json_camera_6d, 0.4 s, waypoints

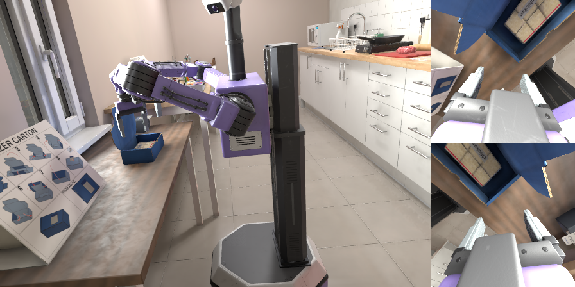R -308 -144 1426, 13 94 33, -84 -8 54, 87. L -318 -50 1162, 12 94 33, 87 -26 41, 82. Base. Camera 453, -12 -94 -33
{"right": {"position": [-0.308, -0.144, 1.426], "rotation": [-0.534, 0.340, -0.774, -0.836, -0.076, 0.544], "gripper": 0.087}, "left": {"position": [-0.318, -0.050, 1.162], "rotation": [-0.471, -0.240, 0.849, 0.874, -0.259, 0.411], "gripper": 0.082}, "base": [0.000, 0.000, 0.000]}

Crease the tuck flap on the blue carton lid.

{"right": {"position": [-0.325, -0.150, 1.451], "rotation": [-0.855, 0.229, -0.466, -0.499, -0.116, 0.859], "gripper": 0.042}, "left": {"position": [-0.335, -0.088, 1.156], "rotation": [-0.153, -0.318, 0.936, 0.987, -0.094, 0.129], "gripper": 0.050}, "base": [0.000, 0.000, 0.000]}
